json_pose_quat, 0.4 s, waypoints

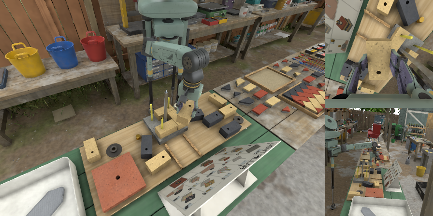R 848 -11 229, 0 1 -100, -59 -81 0, 54. Base. Camera 1303 -182 715, -70 9 -70, 12 99 1
{"arm": {"position": [0.848, -0.011, 0.229], "rotation": [0.003, -0.951, 0.310, 0.001], "gripper": 0.054}, "base": [0.000, 0.000, 0.000]}

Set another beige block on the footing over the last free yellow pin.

{"arm": {"position": [0.841, -0.115, 0.260], "rotation": [0.001, -0.999, 0.051, -0.004], "gripper": 0.044}}
